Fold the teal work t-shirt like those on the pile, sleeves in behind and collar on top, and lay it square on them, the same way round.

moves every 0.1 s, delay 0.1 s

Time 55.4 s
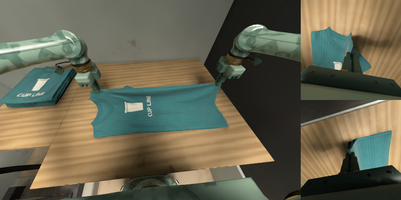C552 R588592348500600498509498400004e621528284 L436591334500600498491502600007e388530281 E495552

R501482483499500500500 L502482483498500500500
R501483482 L502482482
R501483482498500500500 L502482482
R502482482 L501483482499500500500
R502483481498500500500 L501483482498500500500
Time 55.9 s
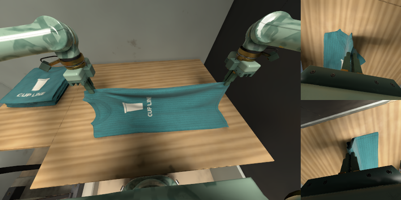C552 R589582338500600496509496400004e626525277 L436582325500600497491504600006e385524276 E495552

R501484481 L502483481
R501484481498500500500 L502484480498500500500
R502485480 L502485480
R502486479498500500500 L501486480498500500500
R502487479 L501487479
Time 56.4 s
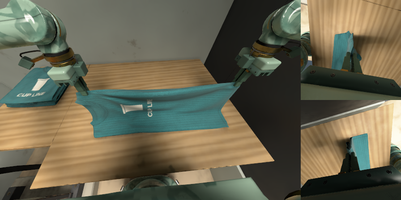C552 R590574328500600494509494401004e630524270 L437573314500600494491506599006e382518271 E495552

R502488479 L502488479
R502489478 L502489479
R502489478499500499500 L502489478499500500500
R501490477498500499500 L502490477498500499500
R501491477 L502491477
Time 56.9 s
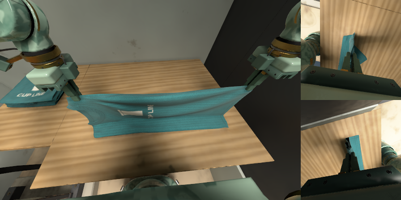C552 R591568316501600493509493401004e633525262 L439567302501600493491507599006e379515265 E495552

R502492479 L502492479
R502494482 L502493482
R501495486499500500500 L501495486
R501497490 L500497491
R500498495 L500498495
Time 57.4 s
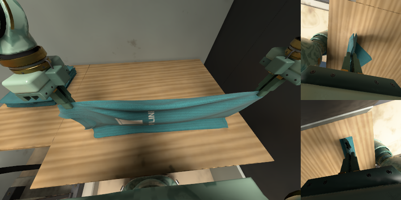C552 R592565307501600492509492401004e636528257 L439565294501600492491508599006e377513260 E495552

hold
L500499499499501500500
L500500500
L500500500
hold
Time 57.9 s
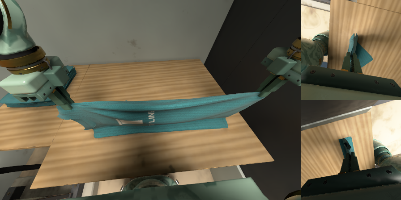C552 R592565307501600492509492401004e636528257 L439564293501600491492509599006e377513261 E495552

hold
hold
hold
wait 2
R500501502 L499501502
R500503506 L499503506
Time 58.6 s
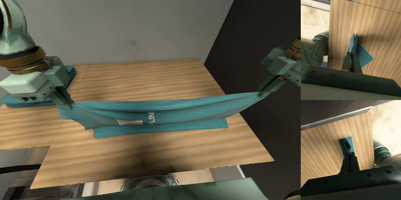C552 R592565307501600492509492401004e636528257 L439564294501600491492509599006e377513261 E495552

R500506510 L499506510e504499505
R499507514 L499508514e503501506
R499509517 L499509516
R499511518 L498511518
R499513518e494494512 L498513518
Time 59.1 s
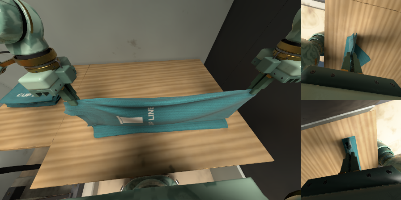C552 R591570315501600491509491401004e634526262 L439569302501600491492509599006e379515265 E495552

R499513518 L498513517
R499513517 L498514517
R499514517 L498515517
R499515517 L498515517
R499515517 L499515516
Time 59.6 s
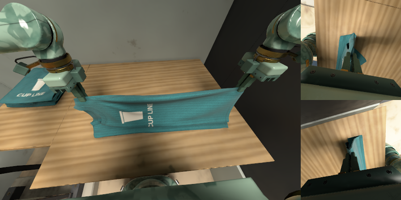C552 R590578325501600491509491401004e630525269 L438578312501600491492509599006e381520270 E495552

R499515516 L499515516
R498515516 L498515516
R498515516 L498515516
R499515516 L498515516
R499515516 L499515516
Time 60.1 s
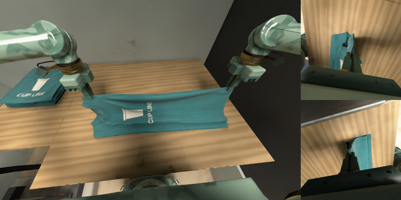C552 R590586333501600491509491401004e627525275 L437585320501600491492509599006e383524275 E495552

R499515516 L499515515501500501500
R499515516 L498515515
R499515516 L498515516
R499516515 L498516516
R499516515 L499516515
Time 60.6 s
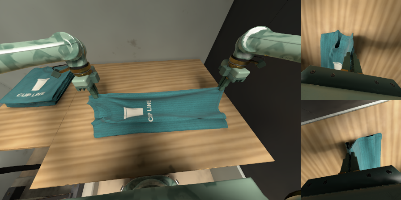C552 R589596343501600491509491401004e621529284 L436595330501600491492509599006e388531281 E495552

R499515515 L499516515
R499515516 L499515515
R499516516 L498516515
R499516516 L498516516
R499515515 L498515515
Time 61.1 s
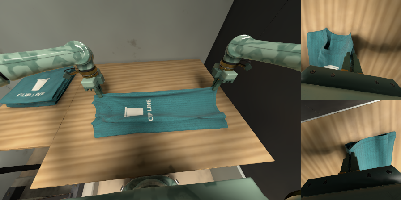C552 R588605352501600491509491401004e615533292 L435605339501600491492509599006e393537285 E495552

R499515515 L499515515
R499515516 L499515516
R499515516 L498515515
R499514514 L498514514
R499512512e486505510 L499512512
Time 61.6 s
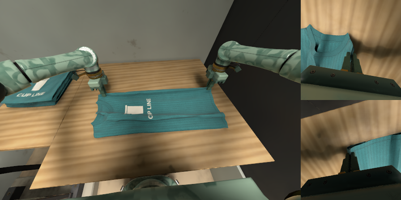C552 R587613360500600491509491401004e608538297 L434612346501600491492509599006e399542289 E495552

R500508509 L499509508
R500504506 L499505506
R500502502 L500502503
hold
hold
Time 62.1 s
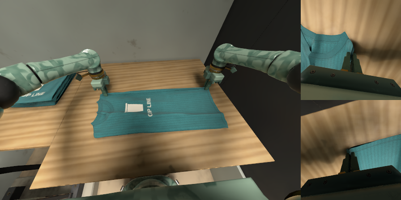C552 R587617364501600491509491401004e603540301 L434616350501600491492509599006e403545291 E495552

hold
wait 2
R500500502 L499500502
R500500504 L499500504
R500501505 L499500505
R500500505 L499500505
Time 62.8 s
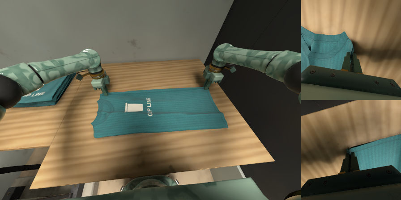C552 R587617365501600491509491401004e601541302 L434616352501600491492509599006e404546292 E495552

R500499505 L499500505
R500500505 L499500504
R500500503 L499500503
hold
hold
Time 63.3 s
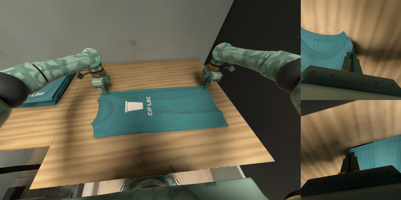C552 R587617367501600491509491401004e599542303 L434617354501600491492509599006e406547293 E495552

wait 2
L500499499
R500499500500500500540 L500499499500500500540
R500499502500500500540 L499498502500500500540
R499498505500500500540 L499497505500500500534
R499497507501500500513 L500497507
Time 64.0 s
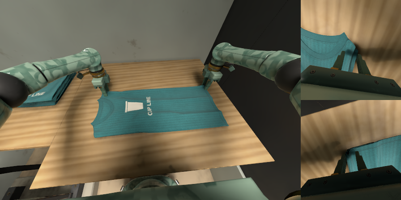C552 R587617368501600491509491401052e597542304 L433616355501600491491509599046e407547293 E495552

R500496508502500500500 L500496508502500500500
R500494507502500500500 L500494507
R499491504502500500500 L500492505503500500500
R499487502503500500500 L500488502503500501500
R500483499 L500483499503500501500
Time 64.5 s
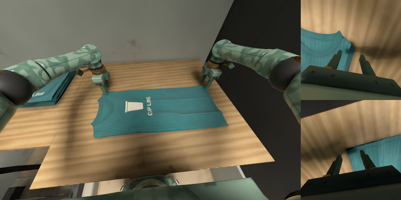C552 R586615372500600494509494401055e595542305 L433614358501600494492506599055e409546294 E495552

R501478495502500500500 L500478495502500500500e488484495
R500476492502500500500 L500476492502500500500e486482494
R501481493502500500500 L500482492
L501492496
R500499499
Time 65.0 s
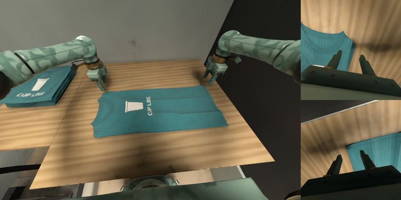C552 R587604370501600499509499400055e603535301 L433603356500600499491501600055e403538292 E495552

hold
R500499499500500501505 L500499499500500500506
R497497499500498501500 L502498496500498500500
R492496498500496500500 L506497494500495500500
R486494497500492500500 L511495490501492500500
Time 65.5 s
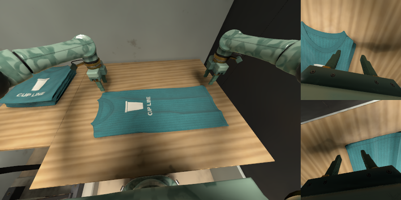C552 R586604369500600498511498401060e603535301 L434603355500600498489502599061e402538291 E495552

R482492495500489500500 L515492485501489500500
R477491494501487500500 L519491481500487500500
R473491493501485500500e497492501 L523492479500485500500
R471491493500483500500e494492503 L525492479500483500500
R470491493500483500500e493494504 L525492478500483500500
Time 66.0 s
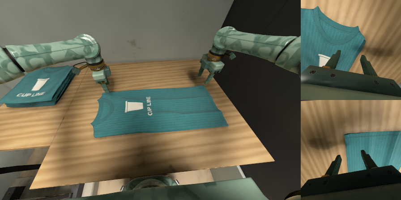C552 R575600367500600499531499405060e602532301 L443600347500600499469500595061e400533290 E495552

R470494494500483500500 L526494479500483499500
R470494495501483501500 L527494480500483499500
R471495495501483501500 L528495479500484500500
R471496495500483500500 L528497479500484500500
R471498496500484500500 L528498480500483500500
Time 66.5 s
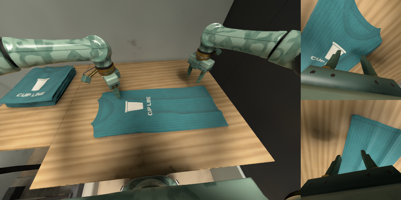C552 R559597364500600500560500420060e598531303 L458597336500600500440500580061e403527291 E495552

R470499496500484500500 L528499481500483500500
R470500496500483500500 L530499481500483499500
R470501496500483500500 L531501481499483499500
R470502497501483500500e482500507 L532501482500483500500
R470502497501483500500 L532502482500483500500
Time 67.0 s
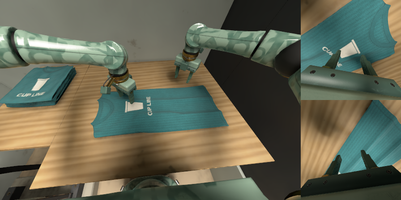C552 R541597362500600500584500446060e588532308 L476597325500600500416500553061e415520295 E495552

R470502496500483501500 L532503482500484499500
R469504496500484500500 L533504482500484499500
R470505497500484500500 L533504483500483500500
R471505497500483500500 L533505483500483500500
R471506497501483500500 L532505483500484499500
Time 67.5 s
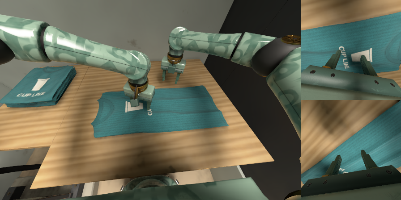C552 R526599360500600500596500473060e578534311 L492599316499600500404499527061e427517297 E495552

R470506497501484500500 L531506483500484499500e533492500
R473511497500485500500 L528511484500485499500e532497500
R477516498500487501500 L525516486500487500500e527505501
R482517499501491501500 L519517489500490500500
R488514499501494500500 L513514493501493499500
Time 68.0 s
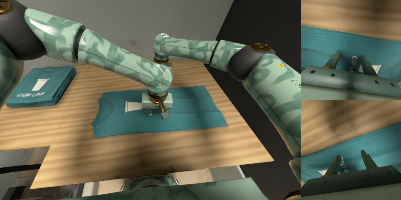C552 R510606359500600499600500504060e565541313 L509606307499600499400499496061e447517298 E495552

R493508499500496500500 L508508495
L503502497500499500500
hold
hold
R500501499 L500501500
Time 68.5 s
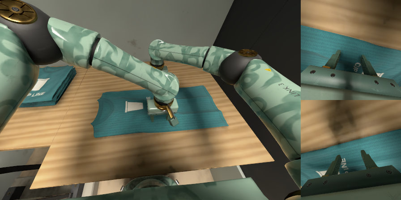C552 R507609358500600500600500509060e563543313 L512609305500600500400500491061e449518298 E495552

R500503500 L500503499
R500505500 L500505499
R500507500 L500507499
R500509500 L500509498
R500510501 L500510498
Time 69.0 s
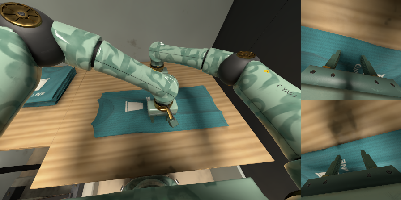C552 R507612359500600499600500509060e562545313 L512612305500600500400500491061e450520299 E495552

R500510501 L500510498
R500510500 L500509498
R500510500 L500509498
R500510501 L500510498
R500509501e496502500 L500509499
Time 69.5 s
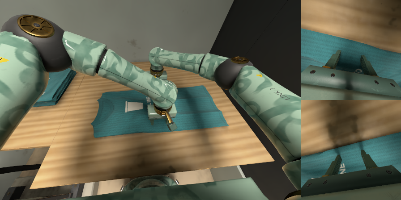C552 R507618359500600500600500509060e561549312 L512617304500600500400500491061e451523299 E495552

R499508500 L500507499
R500505500 L500505498
R500504500 L500504499
L500502499
hold
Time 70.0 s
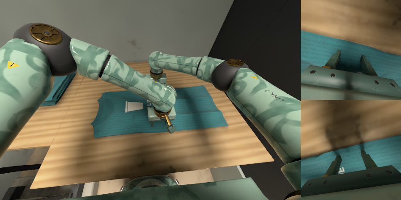C552 R507621360500600500600500509060e559549312 L512621304500600500400500491061e452525300 E495552

hold
hold
R500501500500500500490 L500502499500500500490
R500502500500500500490 L500502499500500500490
R500501499500500500490 L499502500500501500490
R500501499500500500490 L499502500500501500490
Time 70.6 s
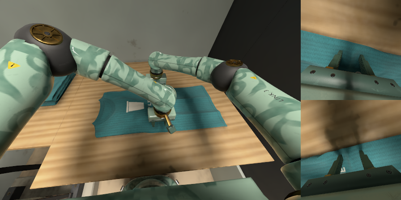C552 R507621360500600500600500509051e559550312 L512621304500600500400500491051e452525300 E495552

R500502500500500500490 L500502500500500500490
R500501500500500500490 L500502500500500500490
R500501500500500500490 L499502500500500500490
R500502500500500500490 L499502500500500500490
R500501499500500500490 L500502500500500501490
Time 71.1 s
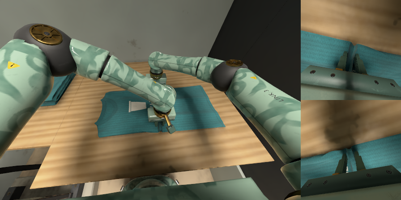C552 R507621360500600500600500509022e559550312 L512621304500600500400500491023e451525300 E495552

R500501499500500500490 L500502500500500501490
R500501500500500500493 L500502499500500500493
R500501500500500500494 L499502499500500500494
hold
hold
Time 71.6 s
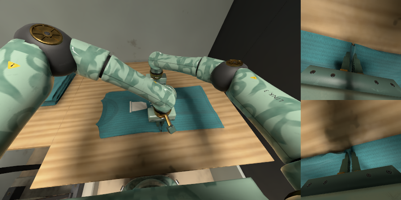C552 R507621360500600500600500509007e559550312 L512621304500600500400500491009e452525300 E495552

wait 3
R498498499 L498498499
R497494499 L497494499
R495488499 L496489500
R494483499 L495484499
R493481499 L493481498
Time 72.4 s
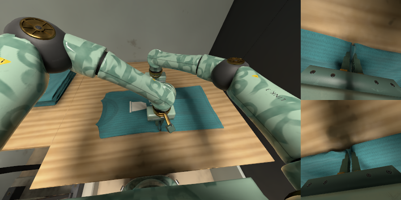C552 R505617360500600500600500509007e559547312 L510616304500600500400500491009e449522299 E495552

R491479499 L491479499
R489479498 L489479499
R488480498 L489481498
R486481498 L487481498
R484482497 L485482497
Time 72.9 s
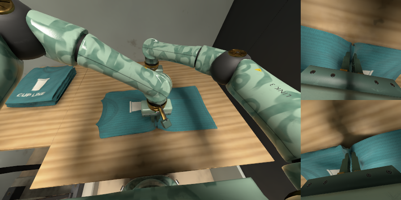C552 R500607359500600500600500509007e556543313 L505606303500600500400500491009e444515298 E495552

R483482497 L484482497
R483482497 L484482497
R483482497 L484483497
R483482497 L484483497
R484483496 L484482496499500500500
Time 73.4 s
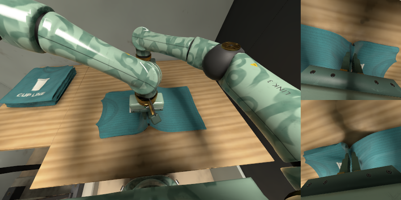C552 R490596358500600500600500509007e546537311 L495596302500600501400500491009e432506294 E495552

R486482496e487488497 L485482496
R488481497e488487496 L486482497
R490480498 L487481497
R491480497500501501500 L488480496500502500500
R493480497500502500500 L488480497
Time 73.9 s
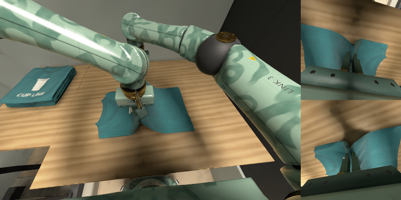C552 R484586356500600500600500508007e539531310 L488585300501600500400501493009e423500289 E495552

R493480496500503500500 L489480497500502501500
R492480497500503500500 L489480497500503501500
R493479497500503500500 L490479497500503500500
R494479496 L489479496499502500500
R495478496500502500500 L490479496499502500500
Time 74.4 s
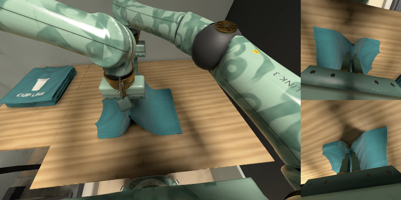C552 R480575355500600500600500503007e535525307 L482574299500600500400500497009e415494283 E495552

R496479496500503500500 L491479496500503501500
R497480497 L492480497
R498483497500502500500 L493483497500502500500
R499487498 L495487498
R499491498500501500500 L497491498
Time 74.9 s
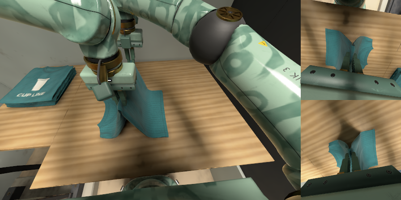C552 R478565353500600500600500499007e531521305 L477565297500600500400500501009e410491277 E495552

R500495499 L499495499
L500498499500501501500
hold
L500500500500500500500
hold
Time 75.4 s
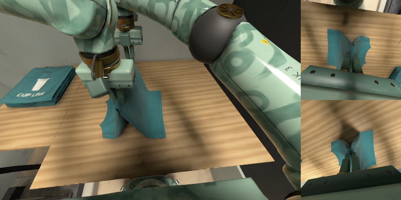C552 R478564353500600500600500499007e531520305 L477564297500600500400500502009e410490277 E495552

R500499499
L500499499
hold
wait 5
R500495499e498496498 L500495499e500496498
R500486498e495489493 L500487498e501488495
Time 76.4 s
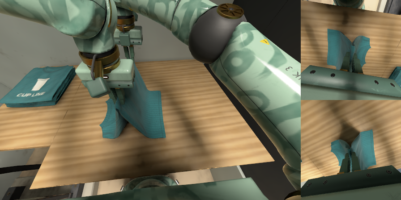C552 R478564353500600500600500499007e531520304 L477563297500600500400500502009e410490276 E495552

R500479498e490483489 L500480498501500500500e501482494
R500478498e485483486 L500479498e502481494
R500484499e482487485 L500484499e502484497
R500494501e482494487 L500492501e502490499
Re488499492 Le502497501
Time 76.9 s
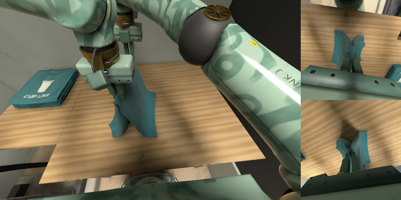C552 R477564357500600500600500499007e522522302 L477563301500600501400500502009e410490278 E495552

L500500500
L500499500500500500500
hold
hold
hold
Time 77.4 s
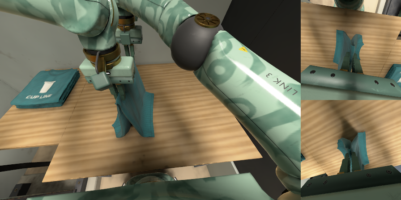C552 R477565358500600500600500499007e522523302 L476564302500600500400500502009e410491279 E495552

hold
hold
hold
hold
hold
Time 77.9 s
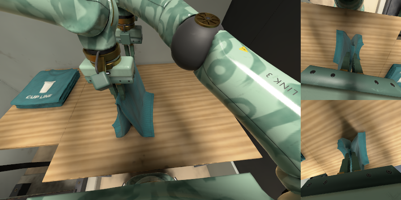C552 R477565358500600500600500499007e522523302 L476564302500600500400500502009e410491279 E495552

hold
hold
R501494499500501500500 L501493498500501500500
R502487497500502500500 L501487497500502500500
R504480495500502500500 L500480495500502500500
R506475494500503500500 L500475495500503500500
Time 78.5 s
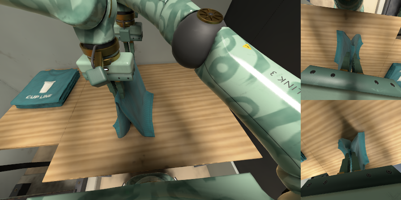C552 R478560357500600500600500497007e523520302 L477559301500600500400500504009e410489277 E495552

R507473494500504500500 L500473496500504500500
R508475494500505500500 L499475496500505501500
R510479495500508502500 L497479498500508502500
R512484495500512503500 L495484501500512503500
R515487496501514504500 L493487503501514504500
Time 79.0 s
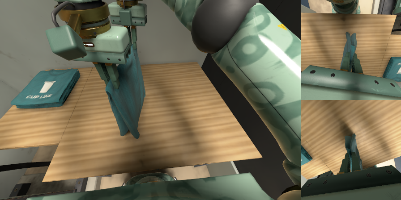C552 R483548355498600501598502483007e534513305 L475547300498600501402498517009e409485273 E495552

R516488496501514505500 L490489504502514505500
R517489496500514505500 L487490505502514505500
R517491496500514504500 L486491506501514505500
R515492497501514504500 L486492507501513504500
R513493497501513504500 L487493507502513504500
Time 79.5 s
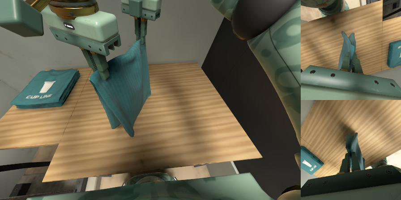C552 R491543353491599505591510460007e549510308 L469543303491600504409490540009e408485272 E495552

R509493496502513505500 L487494507503513505500
R507494496504513505500 L488494508504513506500
R506494496505512505500 L488495510506513506500
R505494496505512505500 L488495511506512506500
R505495495506512506500 L487495512506512506500
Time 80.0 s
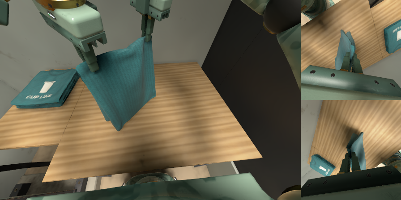C552 R496540352484597516575523438007e565507308 L461539309483597516424477561008e404487271 E495552

R505495495506512506500e521494495 L487495513506512505500
R505494495506512505500e517492494 L488495513506512505500
R504495495505512505500e515492494 L488495514507512506500
R503495495505512505500e514494494 L488495515507512506500
R503496496506512505500 L488497515506512506500
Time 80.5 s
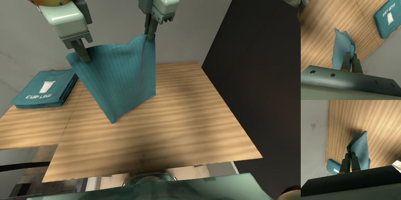C552 R498537349479593532556538426007e575503305 L454537317479592532443462573008e399492272 E495552

R503497498506512506500 L488497517506512506500
R502497499506511506500 L489497517506512505500
R501497500507511505500 L490498516507512505500
R500497500507511504500 L489498517509512505500
R498498501508511503500 L489498518509511504500
